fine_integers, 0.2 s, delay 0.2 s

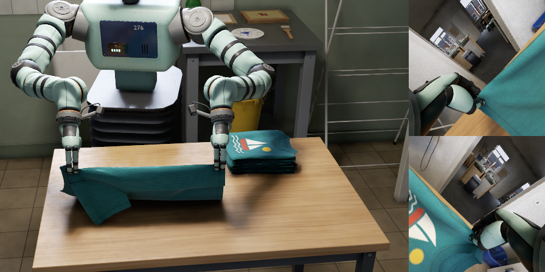R 692 -52 155, 13 1 -99, 98 13 13, 0, tips 14 37 102, 17 50 105, 5 49 104. L 644 318 153, 12 2 -99, -98 -13 -12, 0, tips 14 -35 103, 18 -48 105, 4 -47 104. Base. Camera 2002 331 941, -89 -3 -46, -5 100 2
69225,-5186,15542,20153,22926,1454,25,1430,3653,10179,1745,4990,10500,451,4885,10446,64433,31789,15349,-22878,20151,-1198,0,1430,-3532,10280,1830,-4817,10511,416,-4697,10428,0,0,0

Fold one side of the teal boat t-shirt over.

70092,-6137,19861,20130,22354,2014,0,1802,6474,8419,1640,2496,9193,429,3726,9816,66187,30997,19696,-22264,20149,-1770,0,1773,-6730,8266,1597,-2438,9264,405,-3600,9810,-1,-1,0
